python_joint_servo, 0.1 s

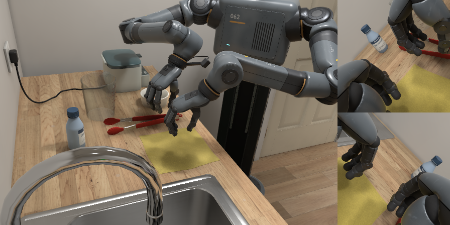R joints 41 61 -34 121 -139 100 -101, 508 -175 97, 0 2 -100, 88 -48 -1, 30, tips 17 24 124, 26 70 124, 6 71 124, -15 71 121. L joints 59 29 -52 95 66 -66 2, 582 -79 89, -3 -1 -100, -42 91 0, 26, tips 17 -26 123, 25 -68 124, 6 -70 124, -15 -71 121. Torso joints 692. Camera 1311 179 585, -80 -33 -50, -41 91 5
right.servo_j([0.722, 1.067, -0.601, 2.120, -2.430, 1.738, -1.755])
right.gripper.move(0.030)
right.move_thumb(0.017, 0.024, 0.124)
right.move_index(0.026, 0.070, 0.124)
right.move_middle(0.006, 0.071, 0.124)
right.move_ring(-0.015, 0.071, 0.121)
left.servo_j([1.022, 0.512, -0.904, 1.658, 1.151, -1.156, 0.029])
left.gripper.move(0.026)
left.move_thumb(0.017, -0.026, 0.123)
left.move_index(0.025, -0.068, 0.124)
left.move_middle(0.006, -0.070, 0.124)
left.move_ring(-0.015, -0.071, 0.121)
torso.move(0.692)

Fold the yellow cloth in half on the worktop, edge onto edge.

right.servo_j([0.830, 0.996, -0.785, 2.037, -2.479, 1.741, -1.606])
right.gripper.move(0.031)
right.move_thumb(0.017, 0.023, 0.124)
right.move_index(0.026, 0.071, 0.124)
right.move_middle(0.006, 0.071, 0.125)
left.servo_j([0.985, 0.522, -0.916, 1.601, 1.070, -1.102, 0.098])
left.gripper.move(0.031)
left.move_thumb(0.017, -0.023, 0.124)
left.move_index(0.026, -0.070, 0.125)
left.move_middle(0.006, -0.071, 0.125)
left.move_ring(-0.015, -0.070, 0.121)
